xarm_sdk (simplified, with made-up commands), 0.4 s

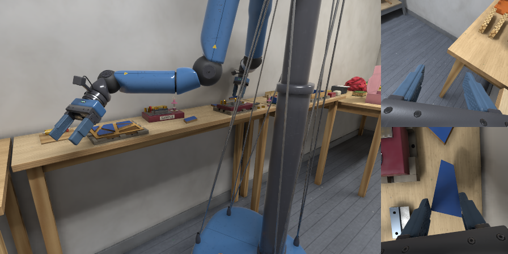R 264 -578 58, 10 30 -95, 94 -34 0, 52. L 400 586 112, -4 82 -57, 100 5 0, 69. Base. Camera -170 926 325, 45 -84 -31, -88 -47 0
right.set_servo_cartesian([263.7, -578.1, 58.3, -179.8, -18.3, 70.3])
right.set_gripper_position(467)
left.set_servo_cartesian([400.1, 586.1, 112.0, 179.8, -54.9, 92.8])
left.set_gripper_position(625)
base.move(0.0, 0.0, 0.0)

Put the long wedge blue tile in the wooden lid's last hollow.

right.set_servo_cartesian([299.6, -470.0, 89.3, -178.9, -12.7, 71.4])
right.set_gripper_position(378)
left.set_servo_cartesian([400.2, 586.9, 111.4, 179.8, -54.8, 92.8])
base.move(0.0, 0.1, 0.0)
